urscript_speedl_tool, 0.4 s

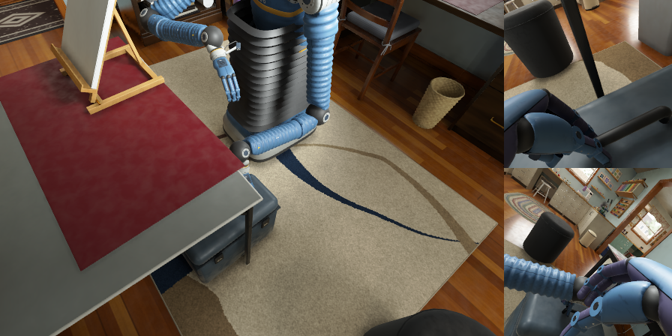R -56 795 929, 20 94 -28, 29 -33 -90, 43, tips 15 12 144, 23 71 142, 6 71 142, -10 72 137. L -45 1101 602, -36 92 -17, -68 -13 72, 3, tips 16 -25 146, 15 -49 143, 6 -37 71, -9 -35 59. Camera 1462, 2 81 58, 100 -3 0

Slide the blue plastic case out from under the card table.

speedl(in_tool([0.002, 0.001, 0.000, 0.00, 0.00, 0.00]), a=5) # right
rq_move(160) # right
set_thumb([0.000, 0.000, 0.000]) # right
set_index([0.000, 0.000, 0.000]) # right
set_middle([0.000, 0.000, 0.000]) # right
set_ring([0.000, 0.000, 0.000]) # right
speedl(in_tool([-0.205, -0.028, -0.083, 0.02, -0.15, 0.00]), a=5) # left
rq_move(255) # left
set_thumb([0.002, -0.003, -0.003]) # left
set_index([0.002, 0.002, -0.005]) # left
set_middle([0.000, 0.000, 0.000]) # left
set_ring([-0.003, 0.000, -0.002]) # left
